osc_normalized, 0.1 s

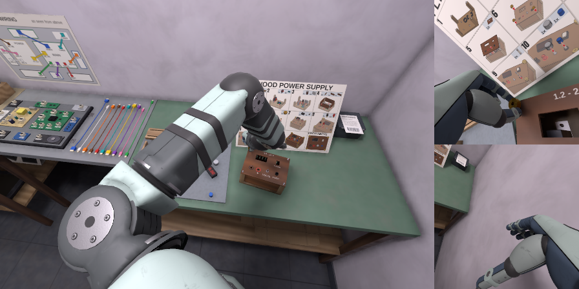R 332 -454 549, 0 0 -100, 100 0 0, 81, tips 13 -10 103, 18 89 104, 3 90 105, -11 90 102. L 573 304 92, 1 3 -100, -60 -80 -3, 5, tips 12 -26 104, 13 -51 105, 6 -37 60, -9 -34 54. Base. Head 43 52. Camera 109 51 764, 45 42 -79, 69 -73 0

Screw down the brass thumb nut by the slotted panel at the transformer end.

[0.000, 0.000, 0.000, 0.000, 0.000, 0.000, -1.00, 0.000, 0.000, 0.000, 0.000, 0.000, 0.000, 0.000, 0.000, 0.000, 0.000, 0.000, 0.000, 0.003, 0.001, 0.001, 0.000, 0.000, -0.084, 1.00, 0.000, 0.000, 0.000, -0.006, -0.001, -0.003, 0.000, 0.000, -0.008, 0.000, 0.000, 0.000, 0.000, 0.000, 0.000, 0.000, 0.000]
